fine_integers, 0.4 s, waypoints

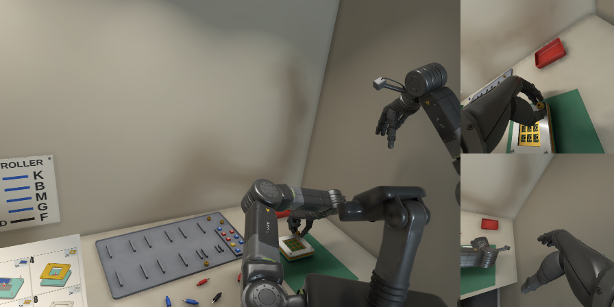R 545 -86 1293, 0 0 -100, 100 -1 0, 96, tips 15 -12 123, 21 106 124, 4 106 125, -13 107 122, -28 104 102. L 633 91 850, -1 4 -100, -63 -77 -3, 16, tips 15 -29 125, 24 -61 126, 6 -60 125, -10 -43 56, -22 -41 51. Base. Camera -459 280 1599, 92 8 -39, 14 -99 10
54512,-8640,129339,22269,22136,34,9600,1495,-1204,12306,2111,10564,12424,395,10632,12532,-1254,10668,12163,-2815,10436,10223,63259,9051,84967,-29221,10437,306,1571,1529,-2938,12461,2384,-6057,12566,616,-5961,12475,-1001,-4281,5647,-2180,-4132,5150,0,0,0

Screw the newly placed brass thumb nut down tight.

54501,-8669,129342,22223,22217,-25,9600,1492,-1201,12307,2112,10562,12425,393,10631,12533,-1256,10666,12164,-2816,10434,10224,63612,9149,84948,-29252,10351,311,2021,1519,-2835,12452,2386,-6334,12554,616,-6396,12464,-1001,-4081,6247,-2176,-4017,5643,-68,20,3
